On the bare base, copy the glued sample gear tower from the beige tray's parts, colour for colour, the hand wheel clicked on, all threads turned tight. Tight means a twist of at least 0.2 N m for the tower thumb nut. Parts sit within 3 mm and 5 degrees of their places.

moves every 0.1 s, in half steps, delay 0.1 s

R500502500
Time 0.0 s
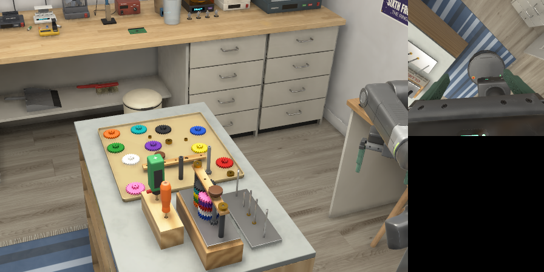C533 R623698513500600500593500463110e616633421

R498492500
R493476504
R485458508
R480446511
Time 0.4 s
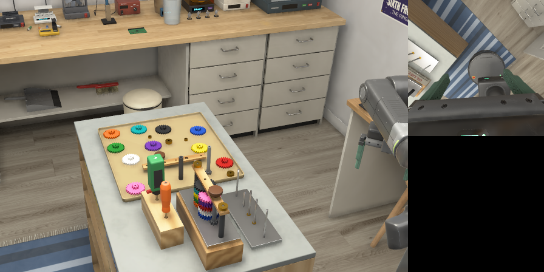C533 R622694513500600500593500463110e616633421

R482452511
R485472508
R493488504
hold
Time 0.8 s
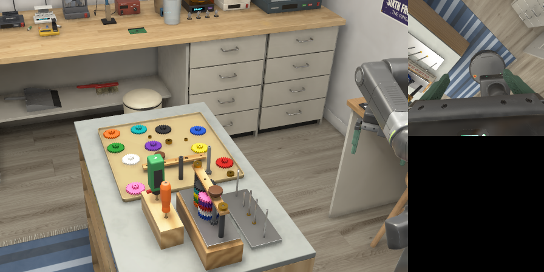C533 R618685516500600500593500463110e616633423

R500502498
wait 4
R502504500
hold
hold
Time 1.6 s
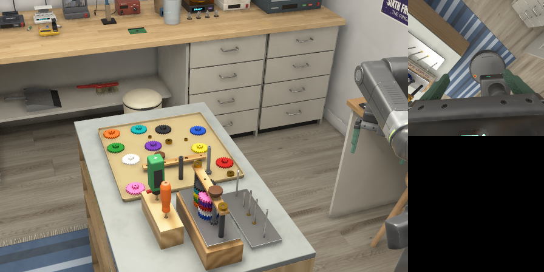C533 R618684516500600500593500463110e616633423

hold
B501499501
B503498503
B506495507
B509493511
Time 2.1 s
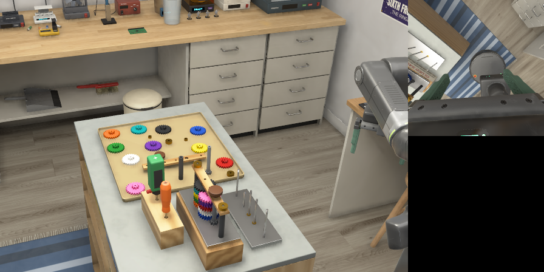C533 R618685516500600500593500463110e616633424

B512490514
B515488517
B518486520
B520484524
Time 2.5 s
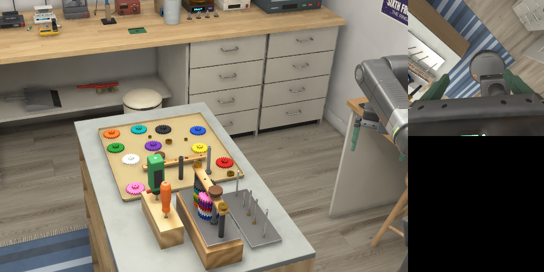C533 R619685519500600500594500467110e621633427

B523482527
B526480530
B529477533
B532475536
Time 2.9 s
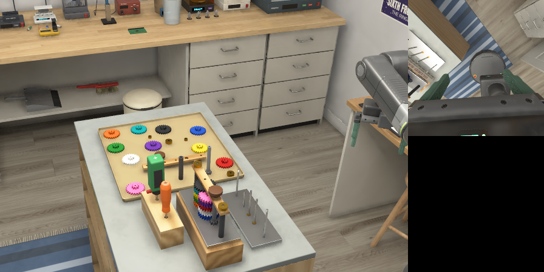C533 R621684526500600500597500475110e630633435

B534474539
B536473542
B539471545
B542468547
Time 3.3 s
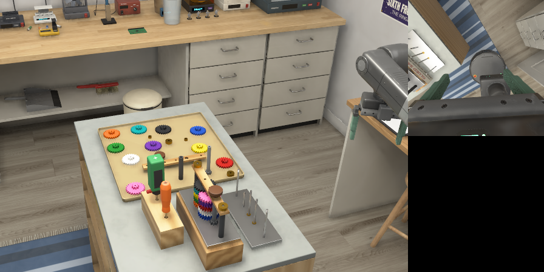C533 R622685537500600500599500487110e642633447

B544467549
B545466552
B547465554
B550463556
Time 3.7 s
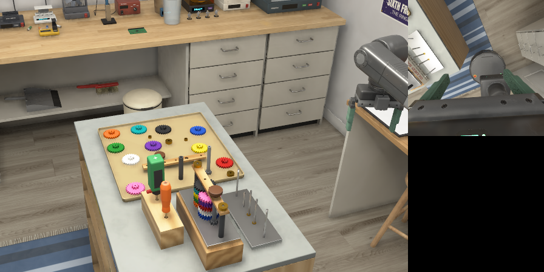C533 R622685550500600500600500502110e655633464

B552462558
B553461560
B554461562
B555460562
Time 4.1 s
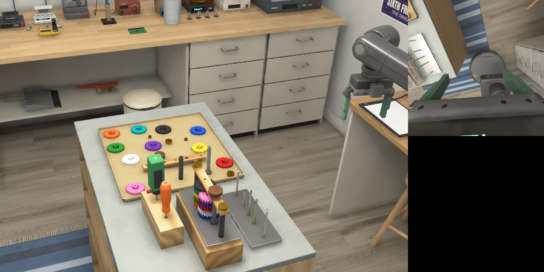C533 R621685567500600499598501520110e668633486

B556458563
B559458565
B560457567
B559457567
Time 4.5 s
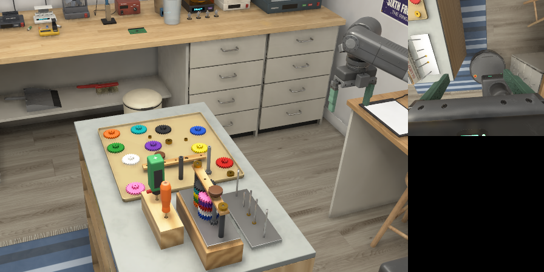C533 R613685582500600500592500539110e673634515

B559457567
B560456568
B560456568
B560456568
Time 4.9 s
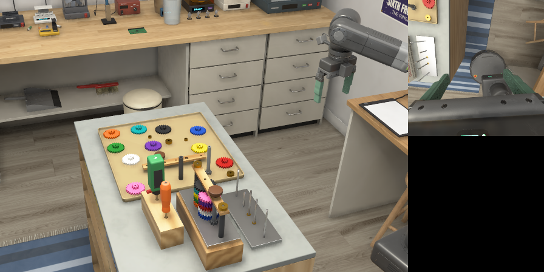C533 R603684596500600500582500557110e675633544

B561456568
B561456568
B560457567
B558458566
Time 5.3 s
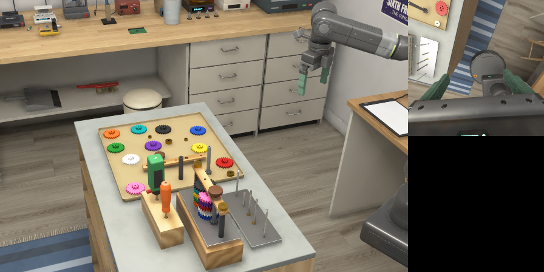C533 R590684609500600500568500573110e672633573

B558458565
B559457565
B558458564
B555459563
